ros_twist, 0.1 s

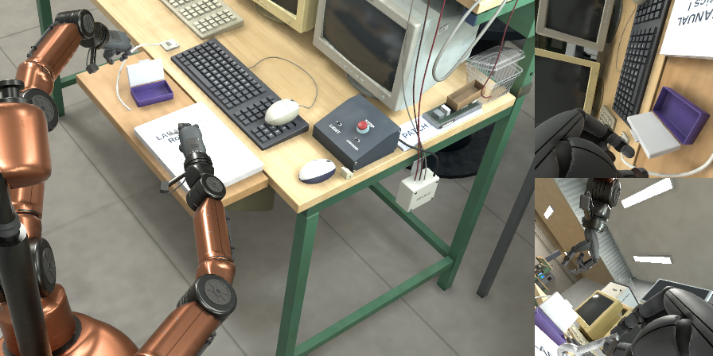R 541 422 83, 31 80 -51, 18 48 86, 0, tips 13 32 104, 14 48 105, 6 37 53, -8 36 47. L 517 691 136, 10 39 -92, -99 14 -5, 7, tips 13 -25 105, 13 -53 105, 5 -37 62, -8 -34 56. Camera -230 -808 1399, 46 54 -71, 80 -59 8

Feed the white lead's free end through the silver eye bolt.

right_twist: {linear: {x: 0.002, y: 0.001, z: 0.007}, angular: {x: 0.00, y: 0.00, z: 0.00}}
right_gripper: {position: 0.000}
right_thumb: {thumb_x: 0.000, thumb_y: 0.000, thumb_z: 0.000}
right_index: {index_x: 0.000, index_y: 0.000, index_z: 0.000}
right_middle: {middle_x: 0.000, middle_y: 0.000, middle_z: 0.000}
right_ring: {ring_x: 0.000, ring_y: 0.000, ring_z: 0.000}
left_twist: {linear: {x: 0.002, y: 0.002, z: -0.018}, angular: {x: 0.00, y: 0.00, z: 0.00}}
left_gripper: {position: 0.007}
left_thumb: {thumb_x: 0.000, thumb_y: 0.000, thumb_z: 0.000}
left_index: {index_x: 0.000, index_y: 0.000, index_z: 0.000}
left_middle: {middle_x: 0.000, middle_y: 0.000, middle_z: 0.000}
left_ring: {ring_x: 0.000, ring_y: 0.000, ring_z: 0.000}
